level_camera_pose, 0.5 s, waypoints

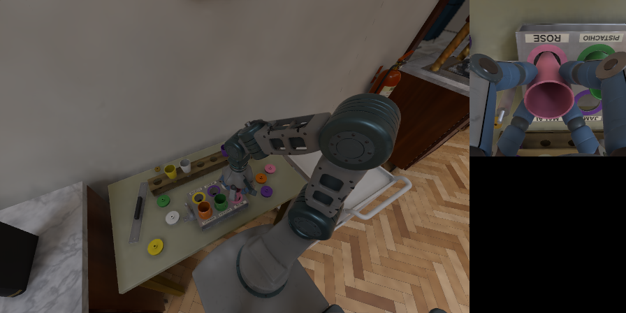R 6 628 371, -4 100 4, -96 -5 28, 37, tips 0 -27 158, 29 0 157, 0 29 158, -28 0 158. Base. Camera 752, 0 76 65, 100 0 0
R501657343496600504404495528037t500500500i500500500m500500500r500500500 B500500500

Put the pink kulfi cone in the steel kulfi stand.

R502664343496600504404495528023t500506498i492502497m499488495r510502496
